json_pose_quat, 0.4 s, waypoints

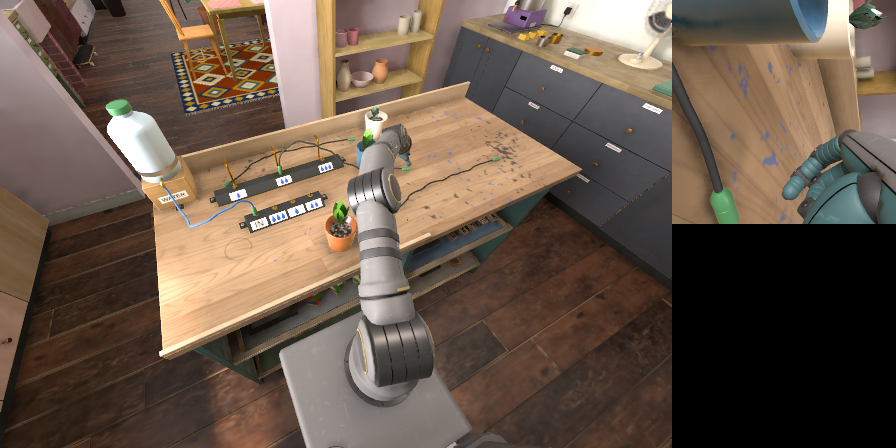R 572 -424 46, -24 -51 -82, 91 -42 0, 12, tips 14 22 91, 14 57 91, 6 36 62. Base. Head -25 52. Camera 8 126 632, 56 -26 -79, -42 -91 0
{"arm": {"position": [0.572, -0.424, 0.046], "rotation": [0.160, 0.805, 0.513, -0.251], "gripper": 0.012, "thumb": [0.014, 0.022, 0.091], "index": [0.014, 0.057, 0.091], "middle": [0.006, 0.036, 0.062]}, "base": [0.000, 0.000, 0.000], "head": [-0.438, 0.909]}

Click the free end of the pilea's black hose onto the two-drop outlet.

{"arm": {"position": [0.571, -0.428, 0.015], "rotation": [0.156, 0.809, 0.510, -0.248], "thumb": [0.015, 0.022, 0.091]}}
